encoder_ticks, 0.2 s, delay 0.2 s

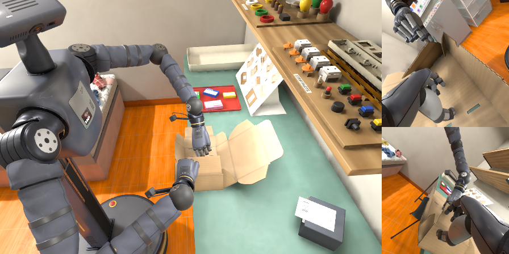R joints 21 46 -36 109 98 -53 -64, 435 -100 938, 14 41 -90, 5 91 42, 24, tips 15 22 125, 14 79 126, 6 43 74, -10 40 66, -22 39 60. L joints 76 35 -107 93 96 -30 -48, 502 48 867, 19 -1 -98, 6 100 0, 37, tips 13 -11 124, 13 -83 125, 6 -44 73, -10 -41 65, -22 -39 59. Torso joints 764. Base. Camera 449 -629 1664, 2 74 -68, 100 -6 -4
2285,2575,1641,3290,3160,1440,1325,24,15,22,125,14,79,126,6,43,74,-10,40,66,-22,39,60,2910,2443,832,3105,3141,1704,1499,37,13,-11,124,13,-83,125,6,-44,73,-10,-41,65,-22,-39,59,764,0,0,2048

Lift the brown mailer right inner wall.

2261,2666,1695,3304,3249,1427,1276,24,15,22,125,14,77,126,6,43,74,-10,40,65,-21,39,59,2888,2439,837,3082,3166,1698,1460,36,15,-13,125,15,-82,125,6,-44,73,-10,-41,65,-21,-39,59,762,0,0,2048
